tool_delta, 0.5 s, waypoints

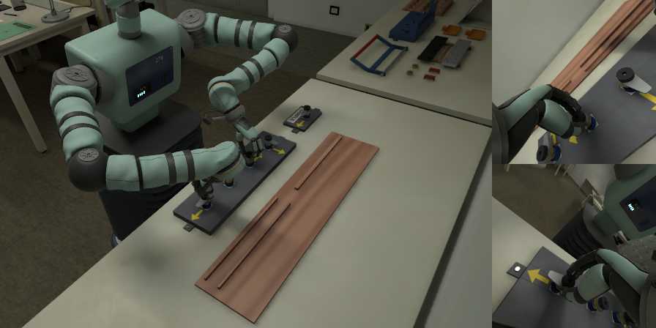R -145 740 749, 0 100 1, -64 -1 77, 23, tips 13 21 104, 20 56 105, 6 57 105. L -25 740 922, -1 100 0, -83 -1 56, 22, tips 13 -23 105, 20 -57 105, 6 -58 105. Base. Camera 795, -3 65 76, 100 5 0

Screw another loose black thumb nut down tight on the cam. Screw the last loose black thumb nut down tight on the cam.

R501501502501501537480t501513497i498494498m500494498 L500500502501499537480t501487496i499506499m499506498 B500500500
